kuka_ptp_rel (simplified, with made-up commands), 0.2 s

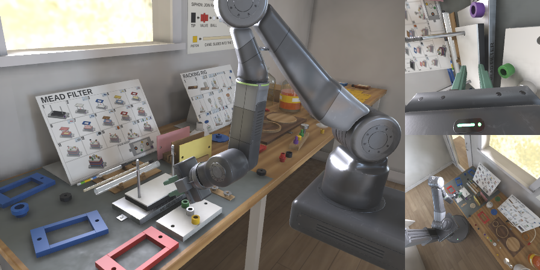R joints -42 56 121 -137 53 87, 468 261 62, 83 -1 -56, -56 0 -83, 24. Torso joints 445. Base. Camera -80 817 522, 58 -73 -36, -78 -63 3

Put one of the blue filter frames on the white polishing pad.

PTP_REL {A1 -0.15, A2 -0.43, A3 0.32, A4 0.01, A5 0.09, A6 0.22}
